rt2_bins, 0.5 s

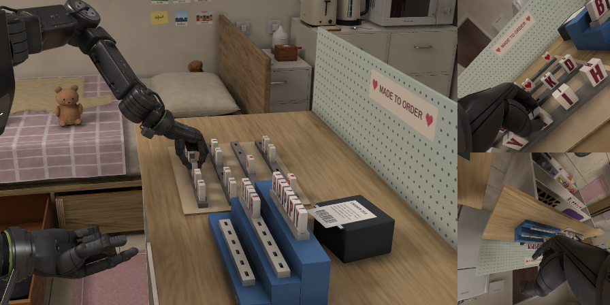R 453 -296 225, 94 22 25, 2 70 -71, 29, tips 12 11 104, 12 68 105, 5 37 62, -9 34 56, -18 33 50. L 436 375 50, 18 5 -98, -94 -27 -19, 10, tips 12 -26 104, 20 -48 106, 6 -49 105, -8 -33 51, -18 -33 46. Base. Camera 650 -930 627, -9 92 -38, 99 10 1

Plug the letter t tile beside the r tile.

0 128 128 128 128 128 128 163 128 128 128 128 128 128 128 128 128 128 128 128 128 128 128 129 127 146 128 128 128 255 128 128 128 128 128 128 128 129 128 128 127 126 128 127 126 128 128 128
